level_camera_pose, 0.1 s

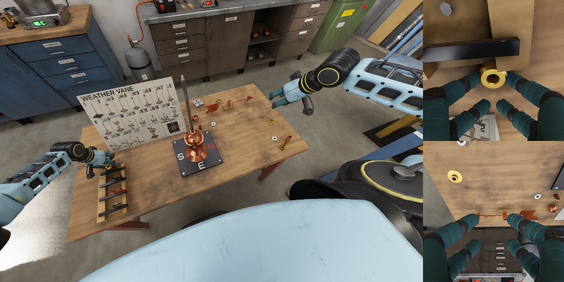R 266 386 437, -17 87 47, -94 0 -34, 33, tips 19 -25 131, 19 24 131, -19 24 131, -19 -25 131. L -523 659 293, -5 97 23, -98 0 -22, 27, tips 18 21 131, 19 -22 131, -19 -11 129, -19 11 129. Base. Camera 679, 0 84 54, 100 0 0
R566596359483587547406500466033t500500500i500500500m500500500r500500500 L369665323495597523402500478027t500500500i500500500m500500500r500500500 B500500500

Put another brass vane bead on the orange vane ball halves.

Rt500499500i500501500 L369665323495597523402500478012t500492498i500512497m500501500r500499500
